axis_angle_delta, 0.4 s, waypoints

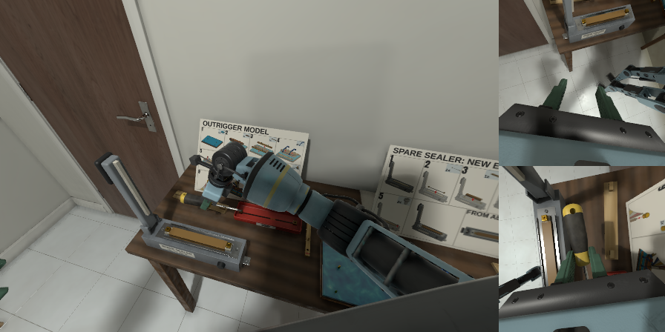R 536 46 134, 13 41 -90, 94 -34 -2, 26. L 316 390 272, 27 -39 -88, -82 -57 0, 55. Base. Head -10 41. Camera 109 -15 642, 74 -14 -66, -18 -98 0

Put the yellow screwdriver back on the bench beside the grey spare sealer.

right position: 0.6 1.5 -7.3; rotation: -0.75 -0.06 -0.66 1.4; gripper: 0.0
left position: 0.0 0.1 -0.1; rotation: -0.57 -0.03 -0.82 0.8
base: 0.0 0.0 0.0
head: -0.1 -0.1
